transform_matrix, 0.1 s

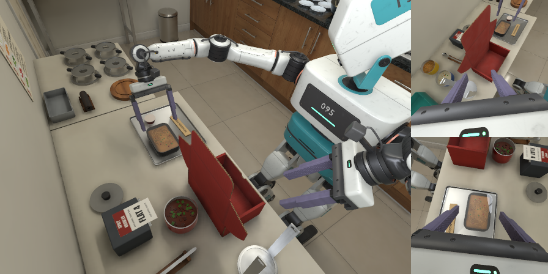R 585 -359 110, -1 47 -88, 100 2 0, 122. L 456 152 294, 38 -43 -82, -75 -66 0, 70. Base. Camera 787 275 778, -37 -55 -75, -87 50 6
right matrix: -0.020 1.000 -0.010 0.585 0.882 0.022 0.470 -0.359 0.470 0.000 -0.883 0.110; gripper: 0.122
left matrix: 0.541 -0.750 0.379 0.456 -0.614 -0.661 -0.432 0.152 0.575 0.001 -0.818 0.294; gripper: 0.070
base: 0.000 0.000 0.000

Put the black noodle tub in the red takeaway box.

right matrix: -0.035 0.999 -0.018 0.583 0.882 0.040 0.470 -0.357 0.470 0.000 -0.883 0.077
